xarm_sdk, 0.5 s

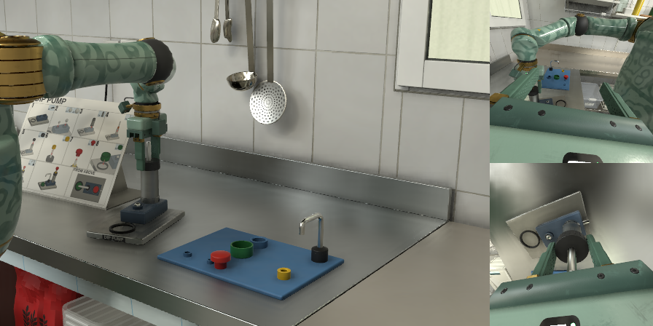R 552 -57 150, 0 1 -100, 99 14 0, 53. L 400 150 350, -5 -100 -7, -99 6 -12, 110. Base. Camera -638 -1153 546, 81 54 -24, 56 -83 1
right.set_servo_cartesian([552.4, -57.1, 150.3, 179.8, -0.5, 98.0])
right.set_gripper_position(410)
left.set_servo_cartesian([400.2, 149.8, 350.2, -120.1, -82.2, -153.1])
left.set_gripper_position(850)
base.move(0.0, 0.0, 0.0)

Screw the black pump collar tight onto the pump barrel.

right.set_servo_cartesian([550.5, -61.3, 150.4, 180.3, 0.1, 38.3])
right.set_gripper_position(349)
left.set_servo_cartesian([399.1, 148.6, 350.8, -120.3, -82.0, -152.9])
base.move(-0.1, -0.1, 0.0)
